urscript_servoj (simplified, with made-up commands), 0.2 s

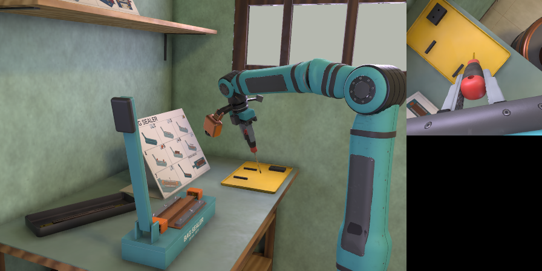R joints 16 -4 102 -23 85 -80, 567 -232 998, -15 -37 -92, -92 39 0, 31. Camera -184 1004 1305, 61 -77 -21, -78 -63 3
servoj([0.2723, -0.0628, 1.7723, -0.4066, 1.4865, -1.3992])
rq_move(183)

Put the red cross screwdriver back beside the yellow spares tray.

servoj([0.3677, -0.1045, 1.8442, -0.4662, 1.2706, -1.7794])
rq_move(205)
